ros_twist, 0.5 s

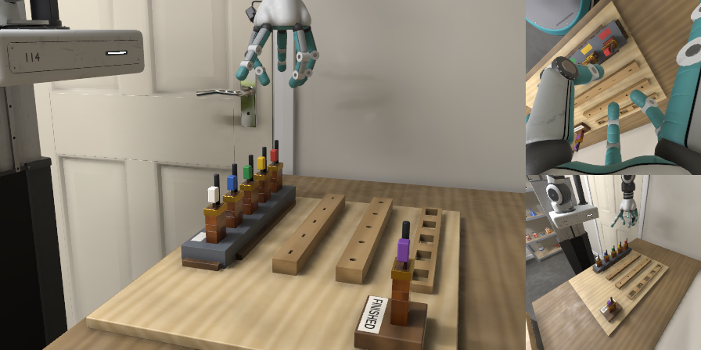R 410 302 260, 0 0 -100, 99 13 0, 50, tips 0 -33 146, 113 -37 129, 19 26 146, -19 27 146, -113 -37 129. Base. Camera 853 -639 343, -44 86 -25, 89 46 -1

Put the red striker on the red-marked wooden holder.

finished: true
